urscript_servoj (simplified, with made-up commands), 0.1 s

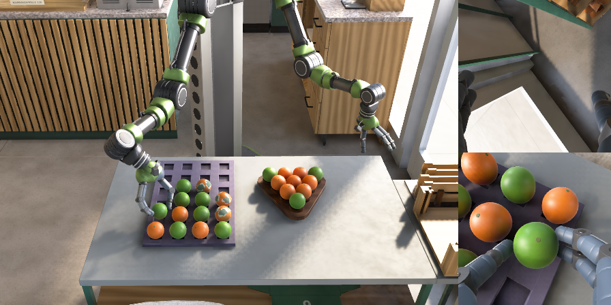R joints 59 40 57 49 -103 29, 544 -720 814, 63 -17 -76, -11 -99 13, 45, tips 0 -31 145, 12 31 147, -12 31 147. L joints 0 25 72 0 -102 0, 687 221 704, 57 0 -82, -82 0 -57, 126, tips 0 75 145, 12 -74 147, -12 -74 147. Torso joints 510. Camera 1500 -1181 1781, -64 50 -59, 62 79 -1
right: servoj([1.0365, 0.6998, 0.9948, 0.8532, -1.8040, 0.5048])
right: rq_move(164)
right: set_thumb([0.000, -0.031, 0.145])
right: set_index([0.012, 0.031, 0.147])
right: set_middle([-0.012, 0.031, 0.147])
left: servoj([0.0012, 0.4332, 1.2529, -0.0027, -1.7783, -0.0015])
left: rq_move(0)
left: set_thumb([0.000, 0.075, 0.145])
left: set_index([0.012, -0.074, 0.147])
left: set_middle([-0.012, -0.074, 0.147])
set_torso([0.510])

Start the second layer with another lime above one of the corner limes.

right: servoj([0.9870, 0.6687, 1.1944, 0.8739, -1.8998, 0.7047])
right: rq_move(194)
right: set_thumb([0.000, -0.025, 0.144])
right: set_index([0.012, 0.025, 0.146])
right: set_middle([-0.012, 0.025, 0.146])
